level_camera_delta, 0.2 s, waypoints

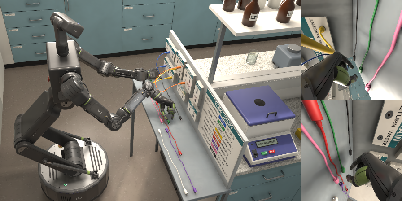R 206 1335 1386, 20 60 -77, 96 4 28, 9, tips 15 30 124, 15 64 126, 6 43 74, -10 41 66, -22 39 59. L 98 1335 1786, -14 60 79, -98 2 -18, 11, tips 15 -28 124, 15 -66 126, 7 -43 74, -10 -40 66, -21 -39 60. Base. Camera 1373, 5 66 75, 100 -7 0

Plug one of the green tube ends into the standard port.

R500516499501503497501t500499500i500500500m500500500r500500499l501500500 L499512497499493501501t500500500i500500500m500500500r500500499l500500500 B500500500
